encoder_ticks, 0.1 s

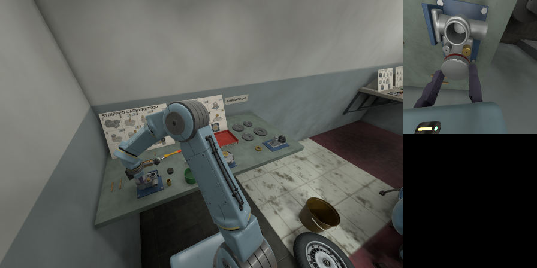R joints -11 37 31 103 -40 56 -71, 487 272 898, 0 0 -100, -94 -35 0, 51. Torso joints 465. Camera 20 151 1468, 74 -31 -60, -38 -92 0
1926,2464,2403,3218,1595,2683,1240,51,465

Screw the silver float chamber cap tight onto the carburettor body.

1865,2454,2333,3209,1659,2665,1509,41,465
